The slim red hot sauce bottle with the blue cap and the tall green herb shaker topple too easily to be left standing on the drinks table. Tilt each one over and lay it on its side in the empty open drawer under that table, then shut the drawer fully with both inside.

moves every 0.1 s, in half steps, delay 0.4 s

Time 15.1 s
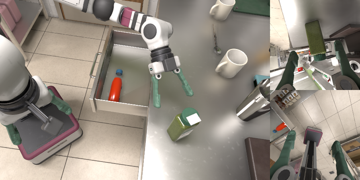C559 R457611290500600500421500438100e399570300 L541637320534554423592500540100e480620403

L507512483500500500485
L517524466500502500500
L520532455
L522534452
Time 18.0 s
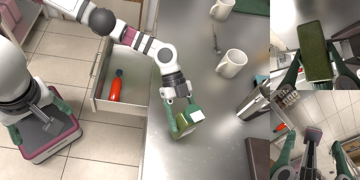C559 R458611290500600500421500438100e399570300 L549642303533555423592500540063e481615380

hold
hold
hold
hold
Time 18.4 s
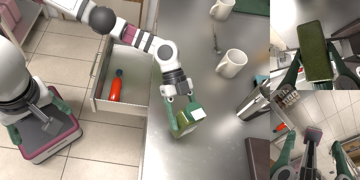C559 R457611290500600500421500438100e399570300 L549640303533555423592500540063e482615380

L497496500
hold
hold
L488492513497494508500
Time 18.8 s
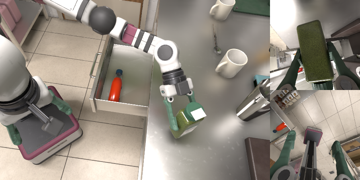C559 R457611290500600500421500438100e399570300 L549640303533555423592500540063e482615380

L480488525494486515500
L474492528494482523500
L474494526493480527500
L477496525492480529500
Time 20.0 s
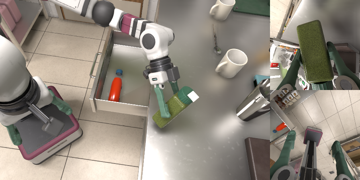C559 R457611290500600500421500438100e399570300 L539640314533561428567539564063e481620395

L472506529496478529500
L471508531496480529500
L472508532496480529500
L472508532496478529500
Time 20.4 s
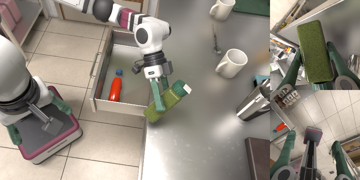C559 R457611290500600500421500438100e399570300 L533641320530566431545554571063e480621402

L472510532498478530500
L471512533498478530500
L473512534499478529500
L473514534499480529500
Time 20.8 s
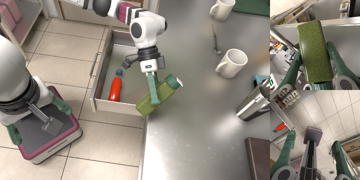C559 R457611290500600500421500438100e399570300 L527644327526570434519564575063e479621409

L475516534499480529500
L477518535499478529500
L477518535501478530500
L477520535501478530500
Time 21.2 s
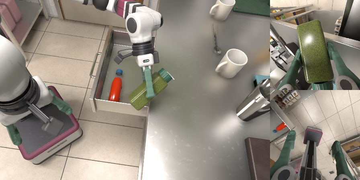C559 R457611290500600500421500438100e399570300 L522647334521574436491566575063e478620416

L479520536500478527500
L480522538500478527500
L480524538502476528500
L483524537502476528500
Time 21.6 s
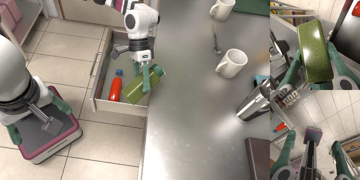C559 R457611290500600500421500438100e399570300 L517652342514578439464561570063e476619423

L486526537502476528500
L489528536502476528500
L490530535503476527500
L491530533504476525500
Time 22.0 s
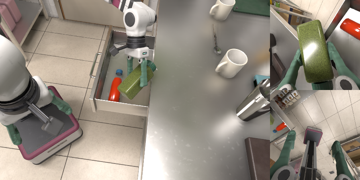C559 R457611290500600500421500438100e399570300 L512657350508581441440551562063e473618429

L493532534504476525500
L495534534504474525500
L499534532504472525500
L502536531502472524500
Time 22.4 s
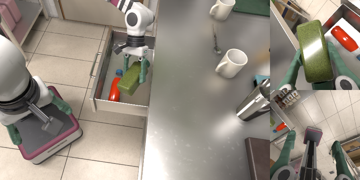C559 R457611290500600500421500438100e399570300 L510664357501582443420535549063e471618433

L502540531504474522500
L505546534505474521500
L508554533504476518500
L514564532502484511500
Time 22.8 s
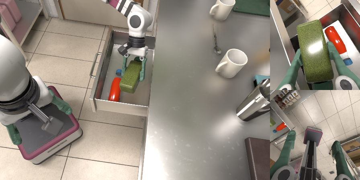C559 R457611290500600500421500438100e399570300 L510672365496583445407517532063e468621435

L516570529501492506500
L514566522502496501500
L509558514
L504544508
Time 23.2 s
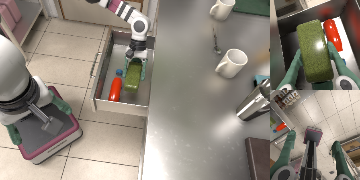C559 R457611290500600500421500438100e399570300 L512684372493584446401501514063e466626433

L502530504
L502514501
hold
hold
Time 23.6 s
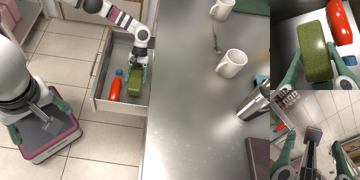C559 R458611290500600500421500438100e399570300 L514699376493584446401499512063e465633426

hold
hold
hold
hold
L500498503
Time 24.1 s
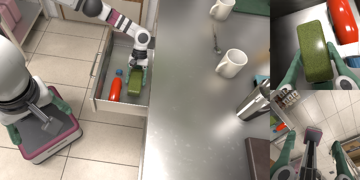C559 R457611290500600500421500438100e399570300 L515702376494584446401500512063e465634423

hold
L500498500
hold
L498500499500500500510
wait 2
L500500500
hold
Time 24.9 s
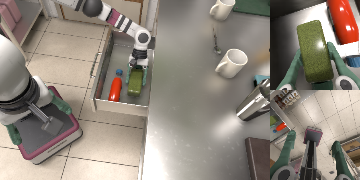C559 R457611290500600500421500438100e399570300 L515702376494584446401500512063e465634423

hold
hold
hold
L499474504
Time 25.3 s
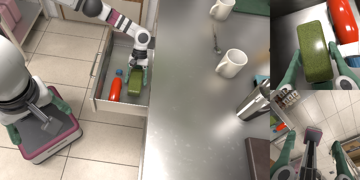C559 R457611290500600500421500438100e399570300 L515702376494584446401500512073e465634423

L497444510
L492424514
L485414511502500501460
L473414507508502506460
L462418505513506512460
L452430502520508517460
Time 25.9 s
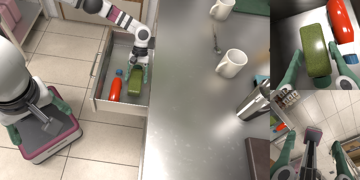C559 R457611290500600500421500438100e399570300 L515696377494584446401500512073e465632428

L442442502526510519460
L429452503529510518460
L418460505527508517460
L406472506525506513462
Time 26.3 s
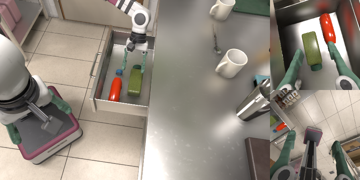C559 R457611290500600500421500438100e399570300 L509678379490587451401496513064e466619439

L401486510520506510500
L402502513515504506500
L404514517513502502500
L412530520508500499500
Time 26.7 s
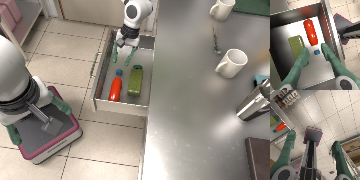C559 R457611290500600500421500438100e399570300 L494667380476593471403480517029e469609441

L418544522504498495500
L429560520499496492500
L442570519495494489500
L458574514495494489500
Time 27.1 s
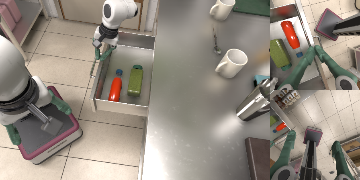C559 R457611290500600500421500438100e399570300 L473667383472595484405475516000e467603446

L473574510496496492500
L486566505496498495500
L496554502500498497500
L499530502
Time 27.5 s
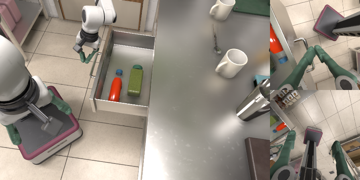C559 R457611290500600500421500438100e399570300 L457679387479596483403481513000e457610452

L500510500
hold
hold
L514498498
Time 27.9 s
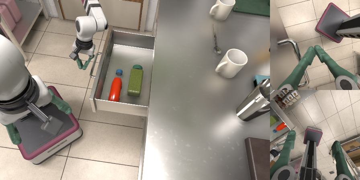C559 R457611290500600500421500438100e399570300 L453694389484597481402486511000e445625454

L530498497
L545500496501500496500
L555502493499500492500
L570504492499502484500
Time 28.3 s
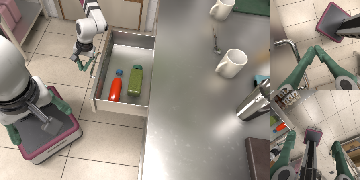C559 R457611290500600500421500438100e399570300 L453695389484597481402486511000e444626454

L583504491501502481500
L591506490501500478500
L597506489500500476500
L597506489500500476500
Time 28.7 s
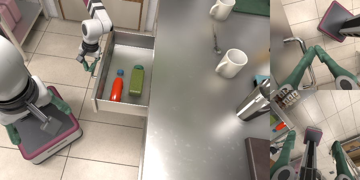C559 R457611290500600500421500438100e399570300 L461695388486597481401488511000e448625452

L596506490500500476500
L596506490500500476500
L596506490502500477500
L593506491502500477500
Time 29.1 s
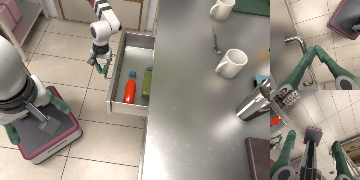C559 R457611290500600500421500438100e399570300 L477696386501598481401503511000e453625448

L589506490501500478500
L583506491500500480500
L576504491501500481500
L567504492502500484500
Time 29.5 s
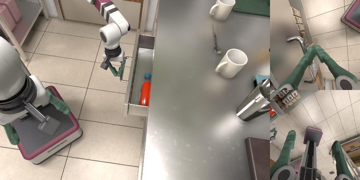C559 R456611290500600500421500438100e399570300 L496697384517597482402519511000e457627443

L561504495501500486500
L554504494499500487500
L545504496501500488500
L540504497500500490500
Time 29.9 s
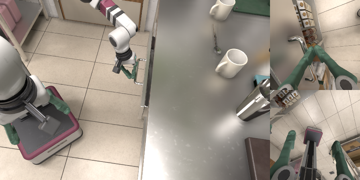C559 R456611290500600500421500438100e399570300 L512697382531594483406533510000e461629437

L532504496500500493500
L527502497
L527502497
hold
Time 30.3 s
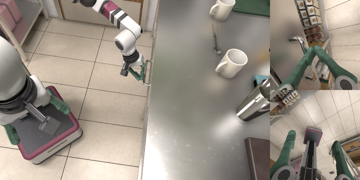C559 R457611290500600500421500438100e399570300 L522697381539590483409541510000e463631433

hold
L504500501500504500500
L478498504500504503540
L445490507500502510540
